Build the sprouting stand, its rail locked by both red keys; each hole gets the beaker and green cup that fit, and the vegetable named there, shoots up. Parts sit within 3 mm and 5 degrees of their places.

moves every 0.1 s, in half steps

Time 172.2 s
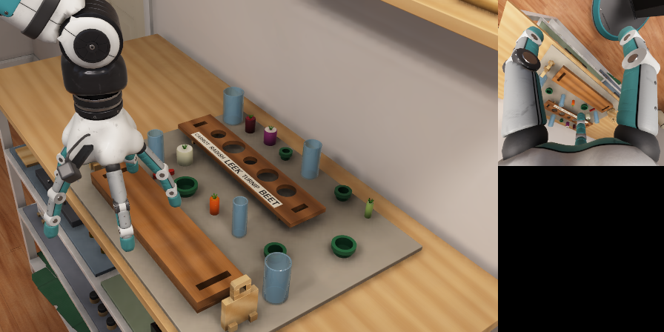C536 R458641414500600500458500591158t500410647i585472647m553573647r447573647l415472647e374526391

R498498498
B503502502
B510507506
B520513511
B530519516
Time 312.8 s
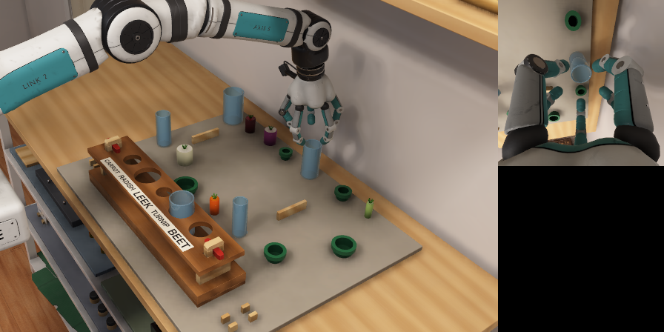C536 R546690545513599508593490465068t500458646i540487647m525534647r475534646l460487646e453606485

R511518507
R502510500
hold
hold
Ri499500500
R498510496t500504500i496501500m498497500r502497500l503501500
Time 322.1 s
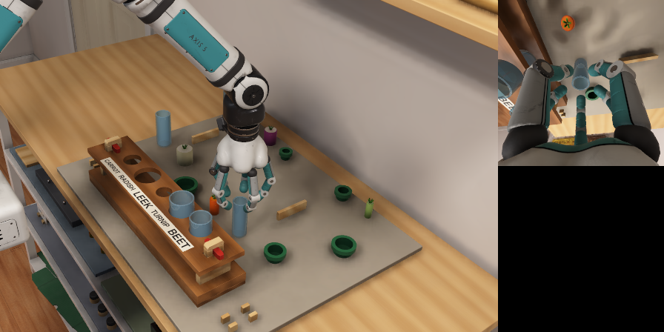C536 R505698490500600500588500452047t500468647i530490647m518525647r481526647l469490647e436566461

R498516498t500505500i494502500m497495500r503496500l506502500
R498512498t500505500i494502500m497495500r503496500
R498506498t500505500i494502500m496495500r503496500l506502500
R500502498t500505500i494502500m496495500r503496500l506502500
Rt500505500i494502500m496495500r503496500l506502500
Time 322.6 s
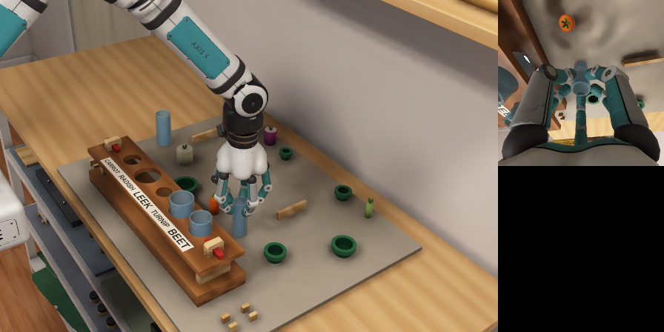C536 R505701490500600500588500452033t500476647i522493647m514519647r485521647l476492647e437567462

Rt500505500i494502499m496495499r503495500l506502499
Rt500501500i498501499m499499499r503495500l502501499
Rt500502499i496502498m497496498r502498499l505502498
R498496498t500505497i491503496m495492496r504494496l509503496
R498482500t500509495i486504493m492489493r507491493l514504493
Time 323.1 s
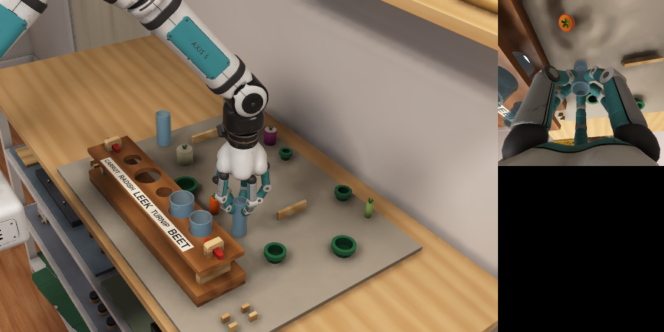C536 R505701490500600500588500452028t500478647i520493648m513517647r487518647l478493648e437567462

R492464501t500510495i485505492m491488492r508489493l515505492
R474438501500504500500m491488493
R450416503500510500500r507490494l514505493
R428408508500516500500
R413414509500522502500
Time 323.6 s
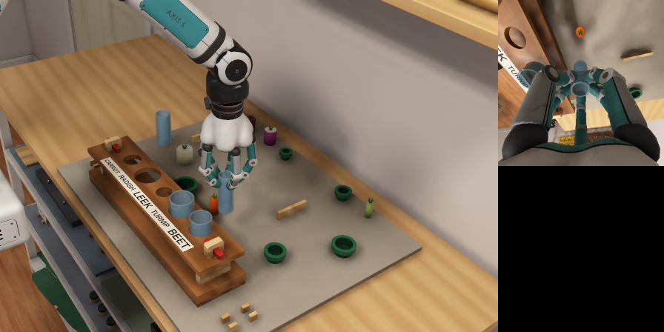C536 R495683491501600500584499446026t500479646i519494647m512516647r487518646l479493647e423556458

R405418512500524502500
R403420512500524500500
R401434511500524500500
R405460510500522502500
R438512507500514502500
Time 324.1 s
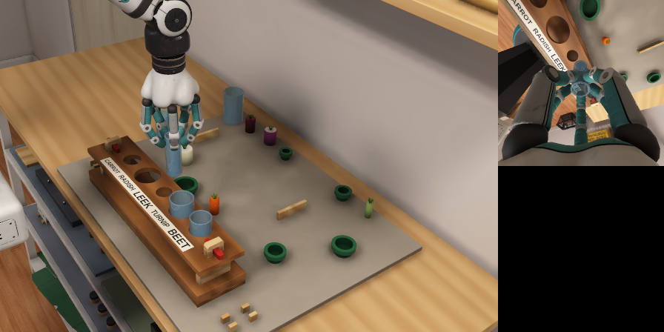C536 R468665495501600500570499428026t500479646i519494647m512516647r487518646l479493647e397546448

R474558501
R494562499
R500538498
R500516498
hold
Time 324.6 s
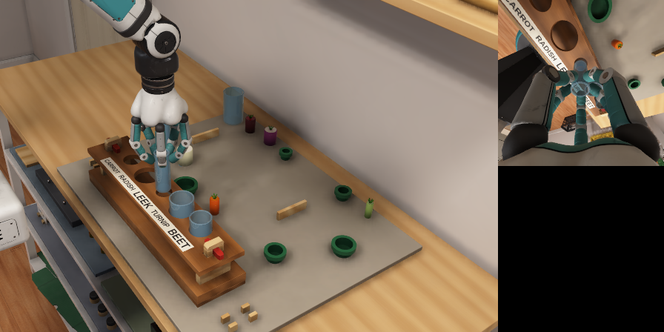C536 R465677495501600500568499427026t500479646i519494647m512516647r487518646l479493647e401547452

hold
hold
R500500498
R500504498
R500508498
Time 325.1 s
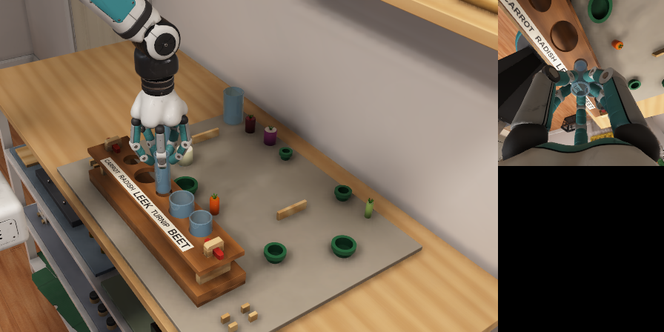C536 R465678495501600500568499427026t500479646i519494647m512516647r487518646l479493647e402547452

R500508498498500500500
R500508498
R500508496
R500508496
R500506498
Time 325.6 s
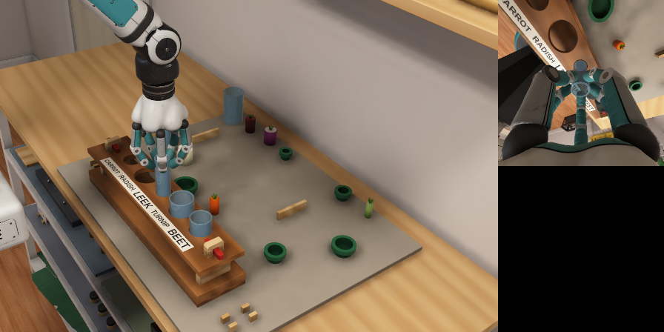C536 R465680495501600499568499427026t500479646i519494647m512516647r487518646l479493647e403548453

R500506498
R500506496i486504493r506489494
hold
hold
R498500496
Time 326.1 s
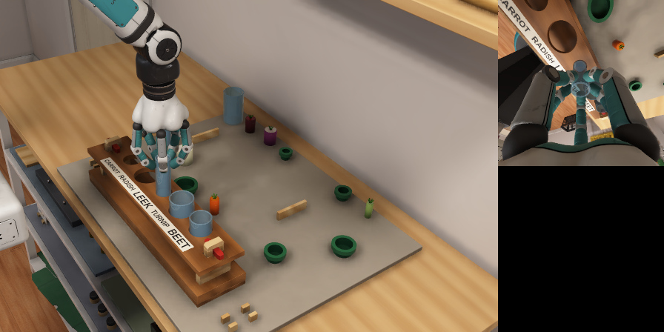C536 R465680495501600499568499427026t500479646i519494647m512516647r487518646l479493647e404548454

R498496496
R498492496
R500490496
R500492498
hold
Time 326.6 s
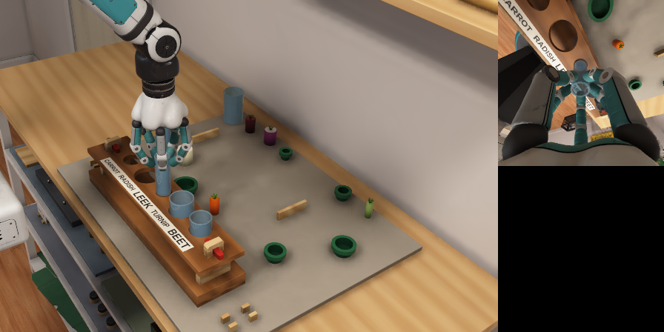C536 R465679495501600499568499427026t500479646i519494647m512516647r487518646l479493647e403548453

hold
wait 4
R500498496502500498500
R498500496
R498502496502500498500
R500506498
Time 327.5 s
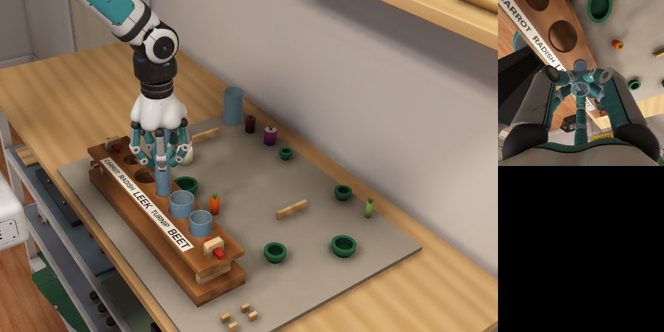C536 R465679495502600500568499427026t500479646i519494647m512516647r487518646l479493647e402547453

R500508498
R500510498
hold
R500502496
hold
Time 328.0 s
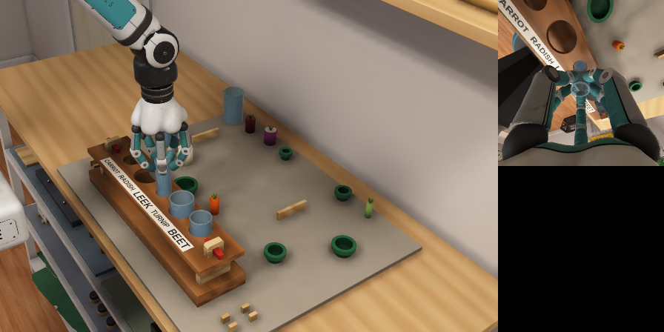C536 R465681495502600500568499427026t500479646i519494647m512516647r487518646l479493647e403548453

hold
hold
R498506498
R498518498
R500534498
R502542498
